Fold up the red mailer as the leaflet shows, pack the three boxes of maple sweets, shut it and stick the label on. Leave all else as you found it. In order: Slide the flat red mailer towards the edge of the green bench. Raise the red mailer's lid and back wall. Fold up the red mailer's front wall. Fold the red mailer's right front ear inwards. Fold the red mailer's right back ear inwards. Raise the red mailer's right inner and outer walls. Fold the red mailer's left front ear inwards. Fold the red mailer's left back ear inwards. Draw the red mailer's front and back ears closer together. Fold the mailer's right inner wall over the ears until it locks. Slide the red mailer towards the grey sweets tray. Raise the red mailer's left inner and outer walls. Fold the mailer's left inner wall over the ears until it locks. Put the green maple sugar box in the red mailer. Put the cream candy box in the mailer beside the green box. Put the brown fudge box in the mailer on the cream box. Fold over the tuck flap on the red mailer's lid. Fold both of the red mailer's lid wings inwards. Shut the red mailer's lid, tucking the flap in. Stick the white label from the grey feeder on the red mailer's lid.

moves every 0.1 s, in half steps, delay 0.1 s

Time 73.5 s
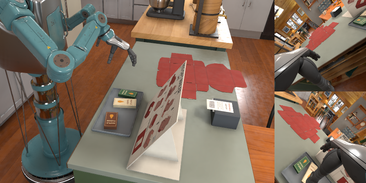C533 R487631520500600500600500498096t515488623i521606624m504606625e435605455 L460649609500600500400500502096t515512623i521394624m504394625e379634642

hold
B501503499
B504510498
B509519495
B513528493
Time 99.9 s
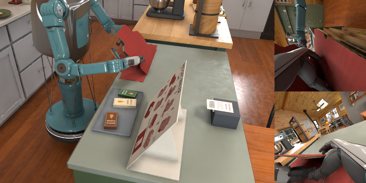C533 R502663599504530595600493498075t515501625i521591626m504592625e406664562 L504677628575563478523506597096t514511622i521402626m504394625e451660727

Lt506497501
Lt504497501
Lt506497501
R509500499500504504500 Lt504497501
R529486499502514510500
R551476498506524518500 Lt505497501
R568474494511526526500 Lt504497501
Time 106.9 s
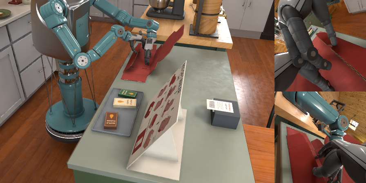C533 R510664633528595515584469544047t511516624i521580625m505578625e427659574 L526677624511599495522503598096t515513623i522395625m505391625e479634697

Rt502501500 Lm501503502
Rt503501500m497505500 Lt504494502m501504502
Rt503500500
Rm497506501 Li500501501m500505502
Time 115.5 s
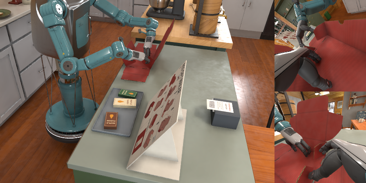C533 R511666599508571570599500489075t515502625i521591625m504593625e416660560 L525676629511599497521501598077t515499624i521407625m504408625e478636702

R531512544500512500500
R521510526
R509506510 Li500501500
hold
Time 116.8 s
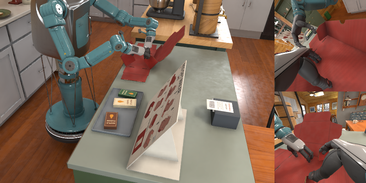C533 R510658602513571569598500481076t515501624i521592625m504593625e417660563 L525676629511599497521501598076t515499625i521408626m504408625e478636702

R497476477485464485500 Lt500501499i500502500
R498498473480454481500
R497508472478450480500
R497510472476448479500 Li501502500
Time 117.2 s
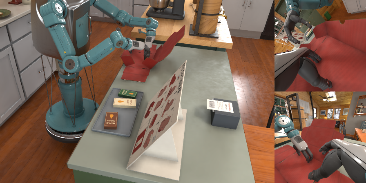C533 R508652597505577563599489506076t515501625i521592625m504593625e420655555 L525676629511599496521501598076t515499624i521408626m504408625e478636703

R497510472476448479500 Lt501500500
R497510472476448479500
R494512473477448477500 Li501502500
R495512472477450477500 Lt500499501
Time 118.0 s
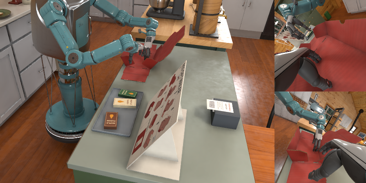C533 R504657584496595530556477580076t515501625i521592625m504593625e430641546 L525676629511599497521501598076t515499624i521407625m504408625e478636702

R491512475476450479500
R492510477480456481500
R497506486488472488500 Li500504501
R502504494
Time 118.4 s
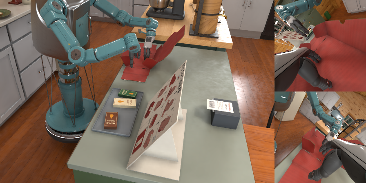C533 R502658578502599516526484595076t515501625i521592625m504593625e432638545 L525676629511599497521501598076t515499624i521407625m504408625e478636702

hold
Lt500498501
Lt500498500
Rm500499500
Rt500497500i498504500m500486497
Rt500492500i496509500m501462481
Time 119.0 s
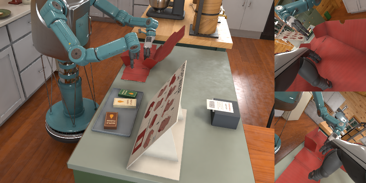C533 R502659578503599514521486597076t515501625i521592625m504592625e433637545 L525676629511599497521501598076t515499624i521408625m504408625e478636702

Rt500488499i495511499m502456463
Rt500490498i496509498m502468458
Lt501497501
Li501505500
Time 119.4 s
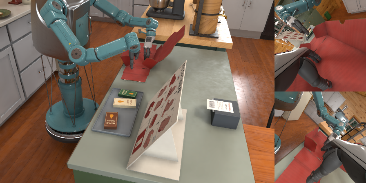C533 R502659578503599514521486597070t515490624i516604624m505547591e433637545 L525676629511599497521501598076t515499624i521407625m504408625e478636702

Rm500499494
Rm500500495
hold
Rt500502501i499498501 Li500505501
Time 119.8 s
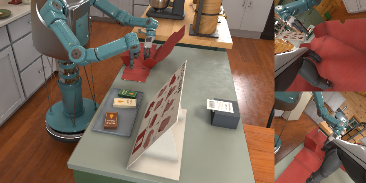C533 R502659578503599514522486597071t515488623i516604624m506543575e433637545 L525676629511599497521501598076t515499624i521408625m504408625e478636702

R503504497t500511501i499493501
R504508491t501515501i500488501
R504512486t500514499i500488499
R503514484500498500500t500510493i500488492
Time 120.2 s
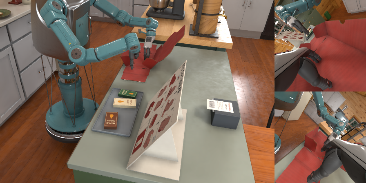C533 R502659577503599514522486597057t515498624i515597625m506544574e433637545 L525676629511599497521501598076t515499625i521408625m504408625e478636702

R504516480t500511486i500488484 Lt500496500
R506518476500498500500t501510484i501489484
R505520474t500505491i500497492
R505520474499498502500t500502497i500501500 Li500506501
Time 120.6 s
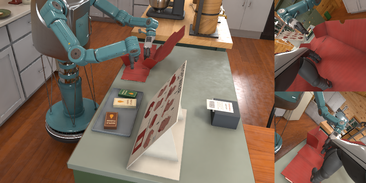C533 R502662573503599514520486597033t516513612i515579611m506544574e432637544 L525676629511599497521501598076t515499624i521407625m504408625e478636702

R504524476t500506498i500496500m500500499
R503526477500498500500t500502498i500497498m500500501
R502528479t500505499i501495498m500500499
R503530482t501510498i502490497m500500497
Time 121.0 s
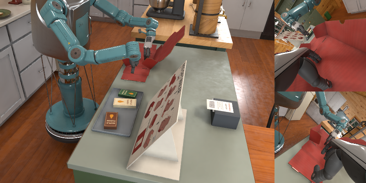C533 R503667567503599514519486597027t516518607i516576608m506543574e432636544 L525676629511599496521501598076t515499624i521407626m504408625e478636703

R503532488t500502499i500499499m500500499 Li500506500
R503532493t500496500i499504500m500500501 Lt501496501
R503530493t500493500
R502526494t500496500 Lt501495501
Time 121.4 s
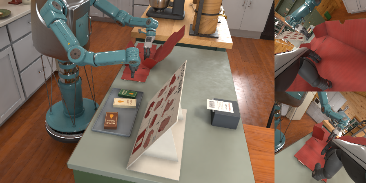C533 R502673565503599514519485597022t516521607i517573607m506543573e432637544 L525676629511599497521501598076t515499624i521408625m504408625e478636703

R502522496i500501500 Li500506501
R502518496
R503514497 Li500507501
R503508499
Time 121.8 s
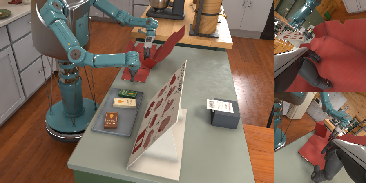C533 R502677564503599514519486597028t516517607i516577608m506544574e432638545 L525676629511599497521501598076t515499624i521407625m504408625e478636702

hold
hold
R504504500
R504516502 Lt501495501
R505524504
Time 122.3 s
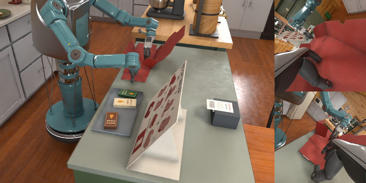C533 R502678563503599514519486597028t516517607i516577608m506544574e432638545 L525676629511599497521501598076t515499624i521408625m504408625e478636702

R504520510
R506506516
R504496517 Li501507500
R503482512
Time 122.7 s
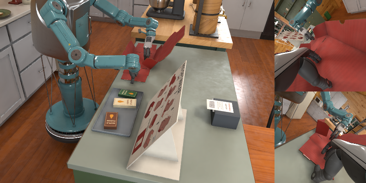C533 R503681565503599514519486597028t516517606i516577608m506544574e432639546 L525676629511599497521501598076t515499625i521408626m504408625e478636702

R505470513 Lt501494501
R506464516
R507464520
R508468523t499503499 Lt501492500
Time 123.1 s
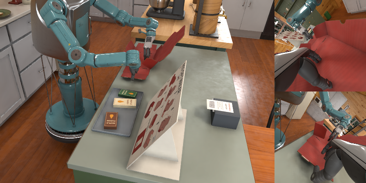C533 R503675567503599514519486597030t517515607i516577608m506544574e432638546 L525676629511599497521501598077t515500625i521409625m504408625e478636702

R509470525 Li500506501
R507472529t499504499
R507476534t499504498
R510480533 Lt501492501
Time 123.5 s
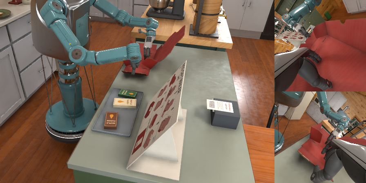C533 R504668571503599514519486597029t516516607i516577608m506544574e433637546 L525676629511599496521501598077t515500624i521408625m504408625e478636703

R507490525 Lt501491501
Li500506501
hold
Rt499500500
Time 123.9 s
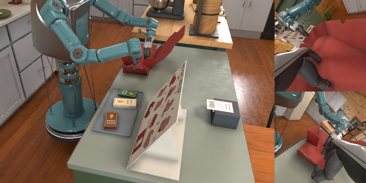C533 R505665575503599514519486597026t516519606i516577608m506544574e434637547 L525676629511599496521501598076t515499624i521408625m504408625e478636703

hold
R501512492
R499522471t499499500 Lt502491501i500506500
R495536455
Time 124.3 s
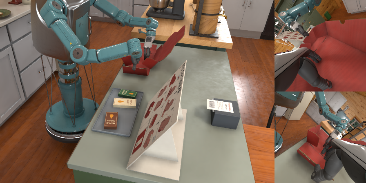C533 R504665574503599514519486597027t516518606i516577608m506544574e434637546 L525676629511599496521501598076t515499624i521408626m504408625e478636703

R495548450
R497554466 Lt502490501
R502552494504500500500t501499500
R507532520510498498500
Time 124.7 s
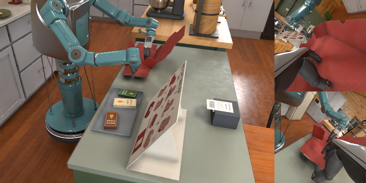C533 R503674565503599514519485597027t515518606i516577608m506544574e432638545 L525676629511599497521501598076t515499624i521408625m504408625e478636703

R509502534514500497500
R510472539514500497500
R510450539
R511440541
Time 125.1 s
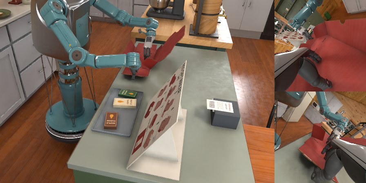C533 R504674573505597524518476595028t516517606i516577608m506544574e433640548 L525676629511599497521501598076t515499624i521408625m504408625e478636703

R510442548
R512448553 Li500507501
R512452557
R515456561 Lt502489501
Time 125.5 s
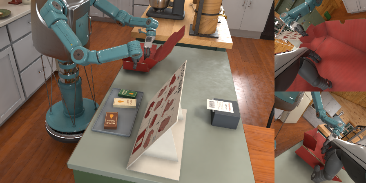C533 R506663581505597524518476595028t516517607i516577608m506544574e435639549 L525676629511599497521501598076t515499624i521408625m504408625e478636703

R516462565
R516472570
R515478572
R516490570
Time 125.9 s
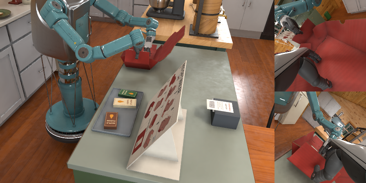C533 R508654595505597524518476595029t516516607i516577608m506544574e440638554 L525676629511599497521501598076t515499624i521408625m504408625e478636703

R516504565t500502500 Lt502489500i499507501
R512512549
R507516525t499503499m500498499
Rt499504499m500498499
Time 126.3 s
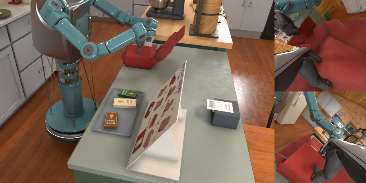C533 R511651608505597523518477596031t516515607i516577608m506546576e444637560 L525676630511599496522501598076t515498624i521407626m504408625e478636703

Rm500498499
Li500508500
hold
R503504497 Lt503489501
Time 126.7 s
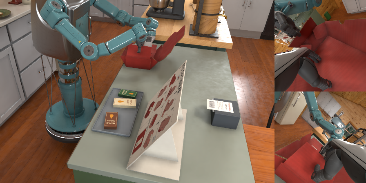C533 R511653609505597524518476595026t516519606i516577608m506543574e444638561 L525676630511599496522501598076t515499624i521407626m504408625e478636703

Rt500499500 Li500508501
hold
R502502494
R499494476t500499500
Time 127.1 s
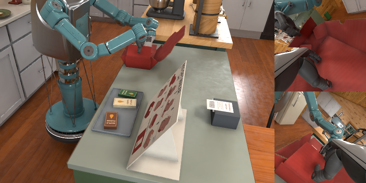C533 R511653609505597524518476595026t516518606i516577608m506542574e444638560 L525676629511599496522501598076t515499624i521408625m504408625e478636703

R496486453m501501501
R493478436 Li500509501
R490474426 Lt503489502
R489470419 Li500509500
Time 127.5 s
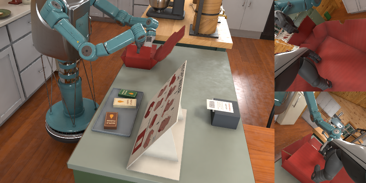C533 R509649598505597524518476595027t516518606i516577608m507543574e442636554 L525676629511599496522501598076t515499624i521408626m504408625e478636703

R489468415m499500500
R491470424
R493476440 Li500506500
R498488464 Lt503489500
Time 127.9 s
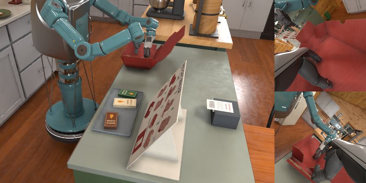C533 R506643583505597524518475595027t516517606i516577608m506543574e440632548 L525676629511599497521501598075t515499625i521410625m504408625e478636703

R501496487 Li500505500
R503502499
Li500505501
Li500505501
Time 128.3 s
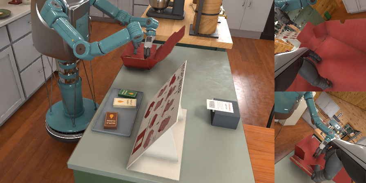C533 R505640579505597524518475595027t516517606i516577608m506543574e440630546 L525676630511599497521501598075t515498625i521410625m504408625e478636703

Lt502489500i500504501
hold
R504504500
hold
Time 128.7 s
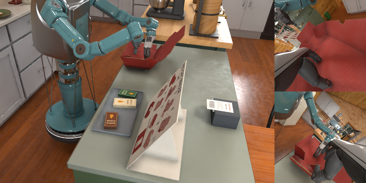C533 R505641579505597524518476595027t516517606i516577608m506543574e440630546 L525676630511599497522501598074t515498624i521409625m504408625e478636703

hold
R503502497 Lt502490501i500504501
hold
Li501503501
Rt501499501i500501502m500500501
Rt502495508i500507510m500501511 Lt502491501
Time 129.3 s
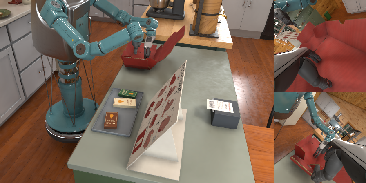C533 R505641579505597524518476595028t516517607i516577608m506543574e440630546 L525676630511599496522501598074t515498624i521409626m504408625e478636703

Rt503486515i502518516m499510531 Li500502500
Rt498477515i503523513m498538546
Rt498477509i505517507m498559538
Rm499545520
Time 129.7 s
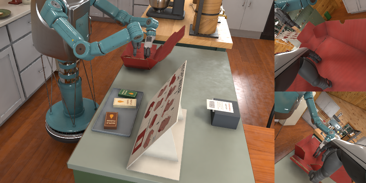C533 R505641579505597524518476595067t517499623i518599624m505564616e440630546 L525676630511599496521501598074t515498625i521409626m504408625e478636703

Ri502504500m500527503 Li500501500
Rt499497499m500512499
hold
Lt502492501
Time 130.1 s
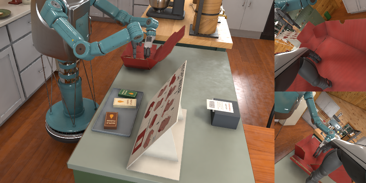C533 R505641579505597524518476595096t515488623i521604625m504604625e440630546 L525676630511599497521501598074t515498625i521409626m504408625e478636703

hold
Lt501492500i500501500
Lt501493500
Li501500500
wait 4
Rt500510502i500494501m500494500 L502508501499498502500
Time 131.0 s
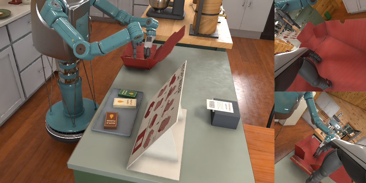C533 R505641579505597524518476595096t515487623i521604625m504606625e440630546 L525676630511599497521501598074t515498624i521409625m504408625e478636703

Ri500489501m500488500 L504484502t501494501i500499500
Rt500509501i500490500m500488500 L501456507
Rt500505500m500495500 L495432517498498499500t500502500
Rt500504500i500500499m500496500 L489420532t499505500
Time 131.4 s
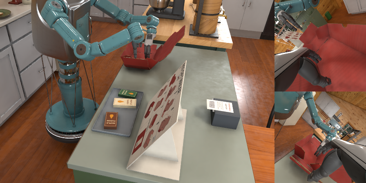C533 R506641578505597524518476595080t515498624i521592626m504594625e440630546 L525668632510599497520501598069t516492625i521408625m504408625e480634705

R502502505i501500500m500498500 L485414541499496502500t499506499
R512504529494500499500t500512501i500493501m500494500 L481424550494484508500
R520506556486502496500t500502500i500499500m500499500 L476442555487470514500
R528506582480502496500t500509500i500494500m500497500 L477470553483458519500t500501500
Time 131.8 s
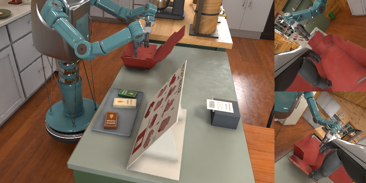C533 R508641584506598519518480596068t515506625i521589626m504590625e442630549 L521652642506600493508506599075t515498624i521408625m504408625e479634717

R535508596478502495500t500496499i500503499m500502500 L478492547482452523500
R538510601476502494500 L479504543478448526500
R535518596479502493500 L479506543478448526500
R530538578485500494500i500502500 L479506545479448524500
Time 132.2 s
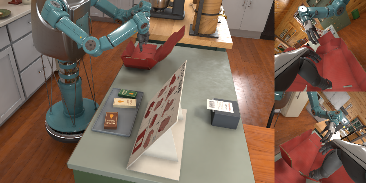C533 R515643601509600505519494598073t515503624i521591625m504592625e448629557 L517651650496598480474518595076t515498624i521408625m504408625e473640727

R526558557493500497500 L478508543479448524500
R521574542 L478508543479448524500
R519578532 L478508543479448524500
R518580529 L478508543479446524500
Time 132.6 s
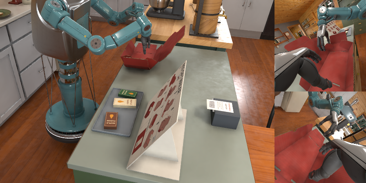C533 R520656613510599499519499598075t515502624i521592625m504592625e452631566 L512652658490592463438523575076t515498624i521408625m504408625e460648738

R517578527 L476508542478446526500e428532526
R516570524 L476508542478448526500e425532518
R512558518 L476508542479448524500e425530512
R506542511 L476508542479448524500e424528505
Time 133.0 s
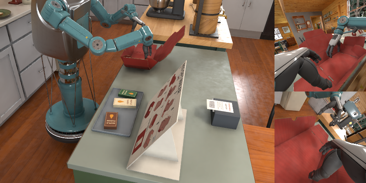C533 R524671618510599500519498598075t515502624i521592625m504592625e452635572 L507653667492583445411519541076t515498624i521408625m504408625e445655745

R500534504 L474510541479448524500e424528496
R500532500 L475520539481448524500e420530483
R501530498 L480536533482452523500
R500532496 L492566514487468516500
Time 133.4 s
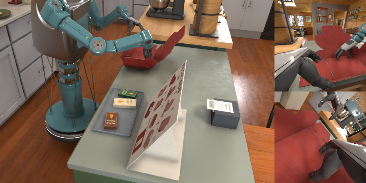C533 R525676620511599499519498598077t515500624i521592625m504592625e451636575 L501657676504572431400504498076t515498624i521408625m504408625e424663743

Rt500502501 L507590494494486508500
L513592486
L513576486
Rt500503501 L507544490
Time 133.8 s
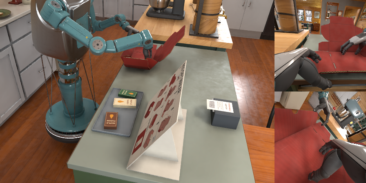C533 R525676620511599499519499598077t515500624i521591625m504592625e451636575 L502673675506570429400500492076t515498624i521408625m504408625e416665739

L504518495
Rt501504500 L501512498501500503500
hold
L503510497500500504500
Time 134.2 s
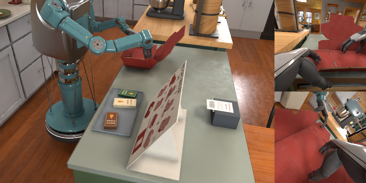C533 R525676620511599499519499598077t515500624i521592625m504592625e451636575 L503675674508570429400502491075t515498624i521408625m506408625e414666738

Rt501505501 L514502497m497499501
L536488498500498504500
L555478493500496504500m497497501
L565472484499494502500m499498500
